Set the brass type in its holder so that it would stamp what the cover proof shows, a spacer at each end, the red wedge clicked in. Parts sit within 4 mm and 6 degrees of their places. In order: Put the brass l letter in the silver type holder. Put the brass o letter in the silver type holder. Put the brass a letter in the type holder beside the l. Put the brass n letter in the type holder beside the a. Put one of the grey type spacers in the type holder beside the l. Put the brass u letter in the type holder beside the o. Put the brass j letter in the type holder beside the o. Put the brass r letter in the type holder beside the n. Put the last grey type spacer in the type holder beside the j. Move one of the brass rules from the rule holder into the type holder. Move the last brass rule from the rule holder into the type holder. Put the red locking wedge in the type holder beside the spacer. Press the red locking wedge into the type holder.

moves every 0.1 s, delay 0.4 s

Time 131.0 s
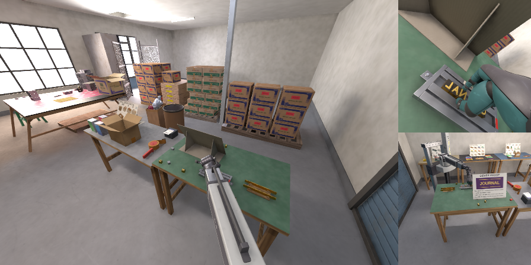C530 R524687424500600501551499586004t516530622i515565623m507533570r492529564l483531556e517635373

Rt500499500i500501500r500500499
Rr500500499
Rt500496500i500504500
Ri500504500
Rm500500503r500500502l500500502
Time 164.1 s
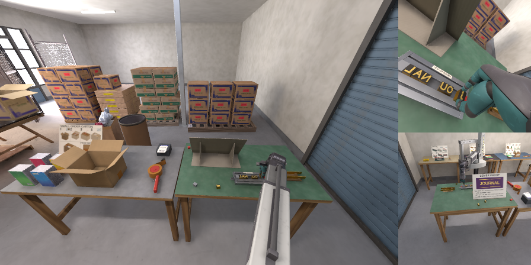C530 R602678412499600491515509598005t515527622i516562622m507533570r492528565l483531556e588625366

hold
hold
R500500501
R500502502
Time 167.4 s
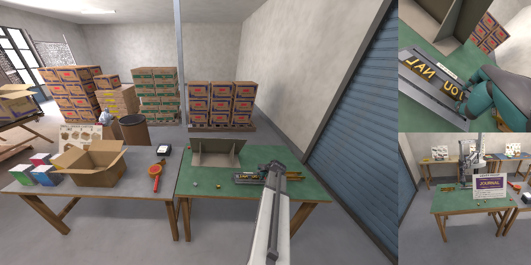C530 R602687415500600501506499600014t515522622i515569623m507534573r492529568l483531559e591635365

R452484492499521500500i500504500m500501503r500501503
R439491490500529500500i500503500r500500502l500501502
R436497490500534500500m500501502l500501502
R436500489499536500500l500501502
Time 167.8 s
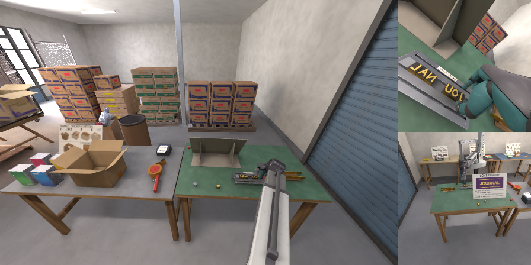C530 R598682413499600501511499599015t515523622i515571623m507535583r491531575l482531567e588632363

R437500487499537500500m500500501l500501502
R437500486500537500500
R437500486499537500500
R438503486499533501500
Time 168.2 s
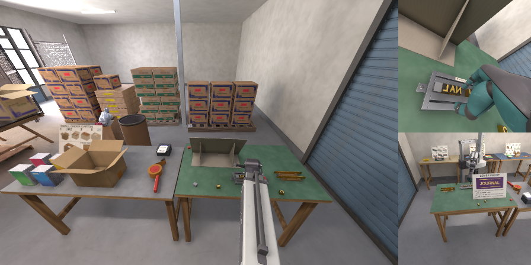C531 R578680406500600501554500584019t515521622i515574623m507536586r491531578l482532569e564630357

R440507485499528501500
R452512487498520501500
R469516492498511501500
R485513496498505501500
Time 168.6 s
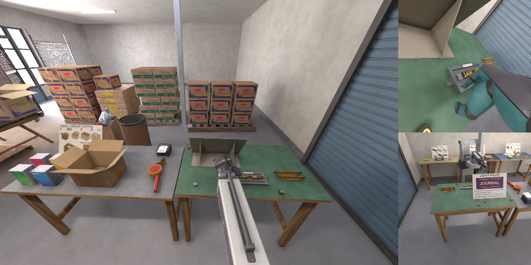C531 R551680400500600501590499543020t515521622i515574623m507536587r491531578l482532570e532629358

R495506499
hold
hold
hold
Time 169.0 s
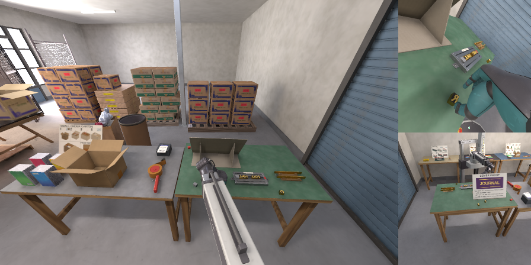C531 R533685395501600501598499519020t515521622i515574623m507536587r491531578l482532570e512633361

hold
hold
R501501501
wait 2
R501507502
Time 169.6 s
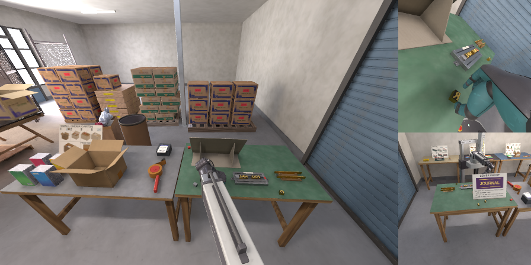C531 R533686395500600500598500519020t515521622i515574623m507536587r491531578l482532570e511634361

R502513503500501500500
R502514503
R501512502
R500508501
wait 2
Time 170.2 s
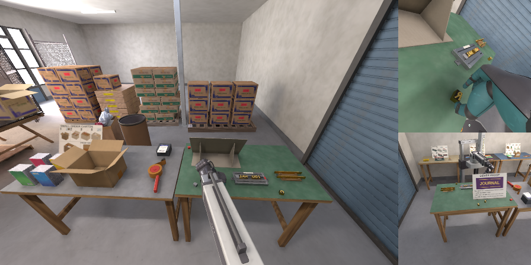C531 R533689395500600500598500518020t515521622i515574623m507536587r491531578l482532570e512636362

hold
Rt500504500i500497500
Rt500505500i500495500
Rt500505500
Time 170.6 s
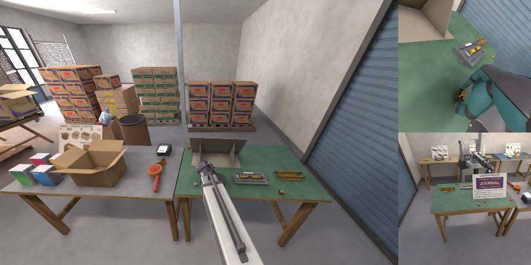C531 R533692395500600500598500518020t515521622i515574623m507536587r491531578l482532570e512639363

Rt500504500i500495500
Rt500504500i500495500
Rt500504500i500495500
Rt500504500i501495499
Rt500502499i500497499
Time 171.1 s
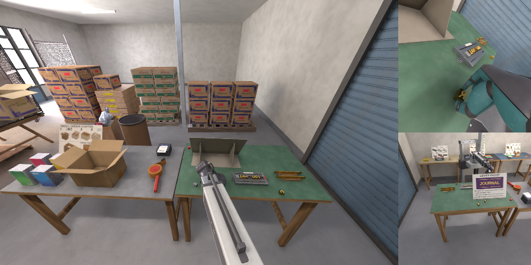C531 R533692395500600500598500518012t515526622i515570623m507536587r491531578l482532570e512639363

Rt500508498i501492499m500499498r500499498l501500499
Rt501513495i502487497m500498496r500499496l502499496
R501493501t501515495i502485497m500498496
R501482501500499500500m500498496r500499496l502499496
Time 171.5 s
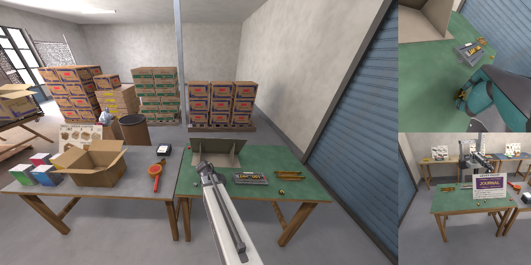C531 R533692395500600500598500518008t515528622i515566623m506536587r491531578l482532570e512639363

R510473504500493501500m500498496r500499496l501499496
R526469508499483501500m500499496r500499496l501499496
R540475512499475502500t502514495m500499496r500499496l501499496
R548489515499469502500m500499496r500499496l501500497
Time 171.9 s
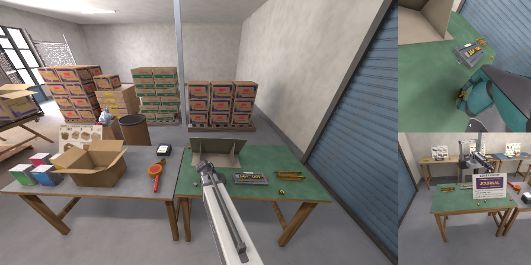C531 R534688398500600500599500516005t515530622i515565623m507534583r491530575l483531566e512637365

R552498516499466502500m500499496r500499496l501500497
R552500516499465502500m500499496r500499496
R553500516500466501500m500499496r500499496l500501498
R553500517500466501500
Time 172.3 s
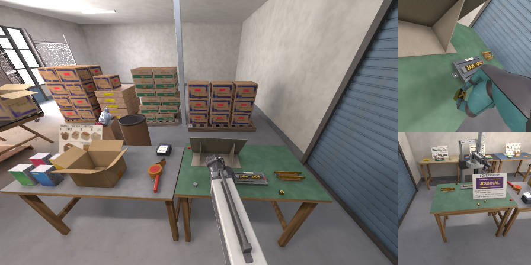C531 R546679399497600498589503545004t515529622i515564622m507533578r492529571l484530561e523628360

R553501517499466501500m500500497r500500497l500501499
R552501517499466501500
R543505514499472500500
R528512509500481500500m500501498r500501497
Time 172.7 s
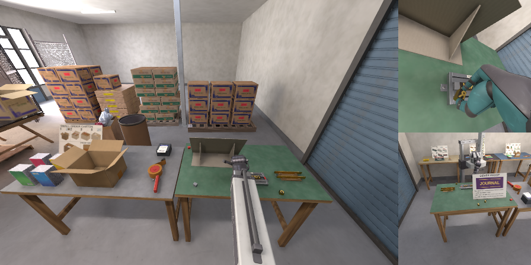C530 R569677407496600494556507583004t515529622i515564622m507532573r492528567l484530558e550625361

R515512505500490500500
R506506502
hold
hold
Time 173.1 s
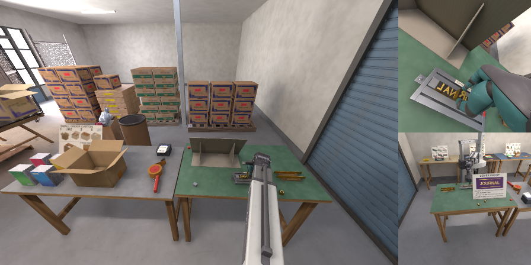C530 R583679414499600491512509599004t515529622i515564622m507532571r492528566l483531557e571625367

hold
hold
hold
R499500501
hold
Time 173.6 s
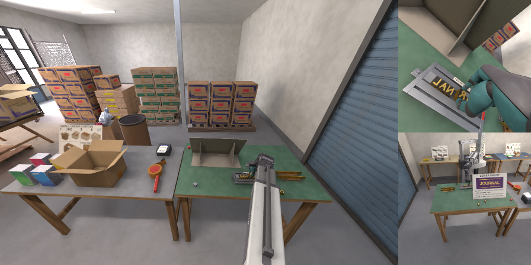C531 R592681413499600491509509599004t515529622i515564622m507533570r492529565l483531556e583628368

hold
R499499501
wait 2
R500502501
R501505502
R502505502
R501505501
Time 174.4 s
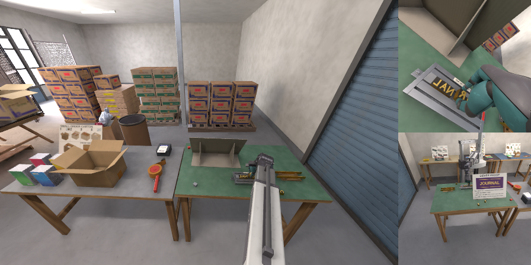C530 R585681414499600491507509599004t515529622i515564622m507533570r492529565l483531556e576628369

R500506501
R499506501
R499505501
R500503502
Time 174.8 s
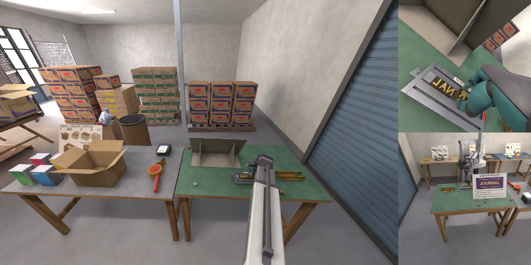C530 R585683415499600491507509599004t515529622i515564622m507533570r492529565l483531556e577629369

R500502503501500500500
R500503501503500500500
R499503498506500500500
R499504497507500500500
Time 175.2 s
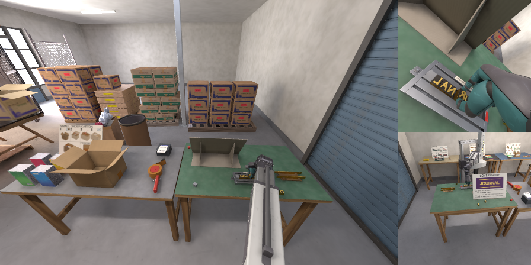C530 R585685415499600491507509599004t515529622i515564622m507533570r492529565l483531556e577631369

R500504498506500500500
hold
R500500500
hold
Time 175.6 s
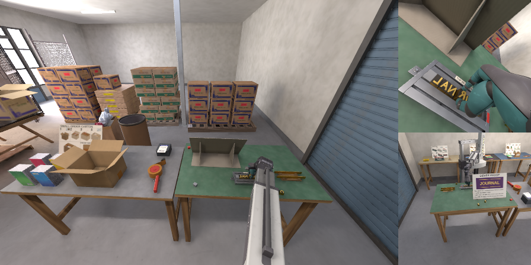C530 R585686415499600496507504600004t515529622i515564622m507533570r492529565l483531556e577633367

hold
Rt501510497i501491498
Rt500502500i500498500r500500499
Rt500499500i500501500r500499500l500499500
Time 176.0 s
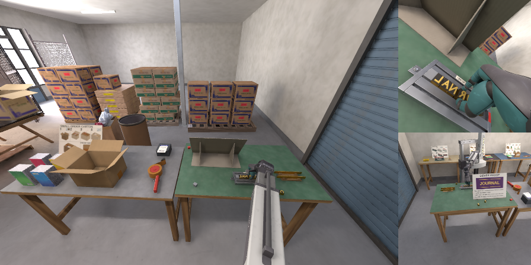C530 R585687415499600501507499600004t515529622i515564622m507533570r492529565l483531556e577635364

Rr499500500l500500499
Rt500499500r500500499l500501500
Ri500501500r500501500l500501500
Rt500496499i499504500
Rt500496500i499507500m500500505r500500503l500499504
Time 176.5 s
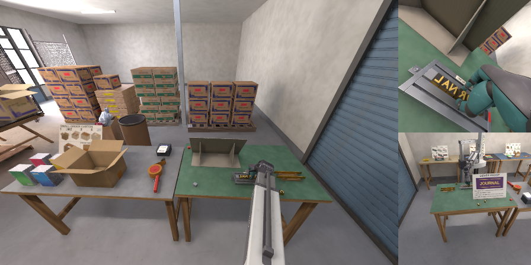C530 R585687415499600501507499600006t515528622i515565623m507533570r492528565l483531556e577635364

Ri500505500m500501505r500499506l500500509
Rt500499500m500502511r499502509l500499509
Rm500501505l499501506
Rt500501500m500500507r500502505l499501505
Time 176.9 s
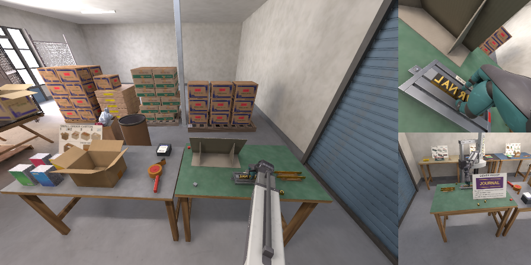C530 R585687415499600501507499600010t515525622i515568623m507533570r492529565l483532556e577635364

R499497500m499502507r500501503l500502504
R496486500500499499500r500501503l500501505
R486478499500496499500t500497500i500503500m500501503
R466481496500490500500m500501502l500500502
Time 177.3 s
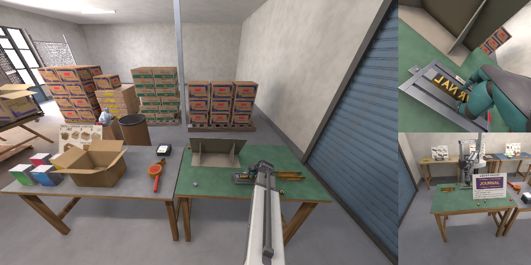C530 R585687415499600501507499600014t515523622i515572623m507534579r491530574l482531565e577635364

R449488494500484500500
R441495492499482500500
R438499492499481501500
R437500492500481501500
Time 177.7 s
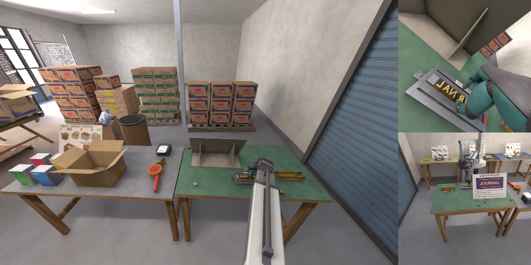C530 R581681414500600501502499600017t515523622i515573623m506536586r491532578l482532570e575631363

R438501492500481501500
R438501492499481501500
R438501492499481501500
R437500493500482501500
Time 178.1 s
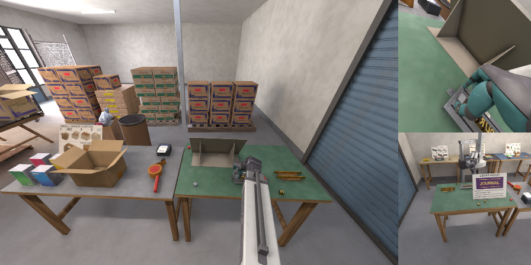C531 R561680408500600501475500597020t515521622i515574623m506536587r491532578l482532570e566629359

R437500493500482501500
R438501492499481501500
R439501492499481501500
R439503492500481501500
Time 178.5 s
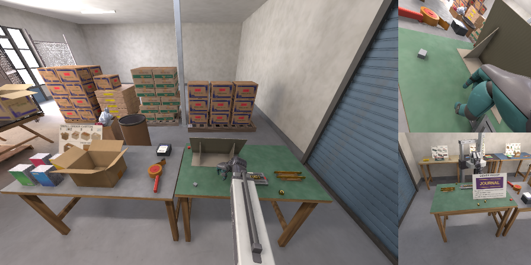C531 R534680405501600500449500586020t515521622i515574623m506536587r491532578l482532570e550629358

R446507494500484501500
R464515496499489501500
R481518498499494501500
R493511500
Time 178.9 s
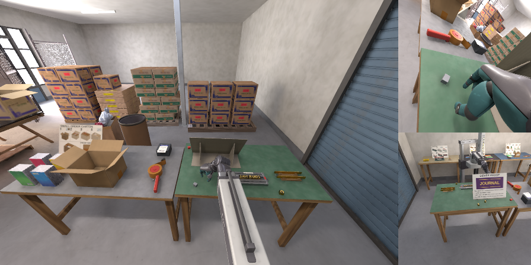C531 R507680401501600500427501569020t515521622i515575623m506536587r491532578l482532570e532629360

R499503501
hold
hold
hold
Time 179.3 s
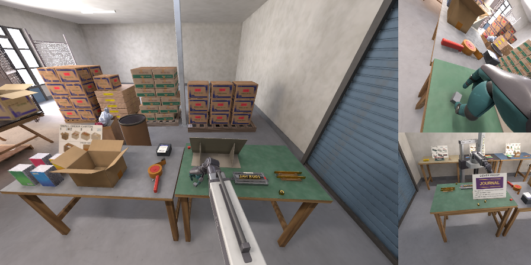C530 R494685402501600499419501559020t515521622i515575623m506536587r491532578l482532570e521632364

hold
hold
R501501501
hold
R501500501
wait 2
R501505500
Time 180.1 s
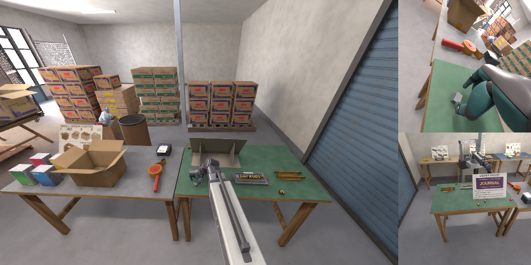C531 R493686399500600499418501558020t515521622i515575623m506536587r491532578l482532570e521634362

R502511500
R502514501
R501513501
R501509500
hold
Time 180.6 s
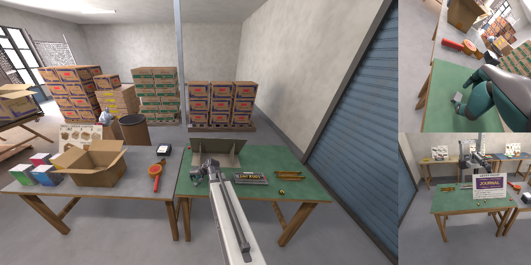C531 R494687399500600499418501558020t515521622i515575623m506536587r491532578l482532570e521635362

hold
R500500501t500501500
Rt500504500i499497500
Rt500505500
